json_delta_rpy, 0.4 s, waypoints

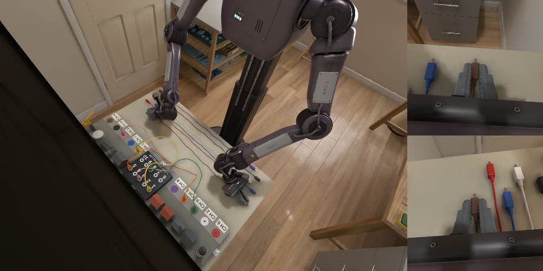R 390 -297 815, -1 -79 -62, -100 1 0, 11. L 395 380 815, 1 79 -61, 100 -1 0, 11. Base. Camera 738 342 1661, -45 -32 -84, -70 71 10

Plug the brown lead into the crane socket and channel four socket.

{"right": {"position": {"x": 11.9, "y": -15.3, "z": 121.3}, "rotation": {"roll": 10.8, "pitch": -16.9, "yaw": 6.7}, "grip": 0.00}, "left": {"position": {"x": 19.0, "y": -90.5, "z": 123.7}, "rotation": {"roll": -19.5, "pitch": -10.2, "yaw": 1.5}, "grip": 0.00}, "base": {"forward": 0.2, "left": 0.0, "turn_left": 0.0}}
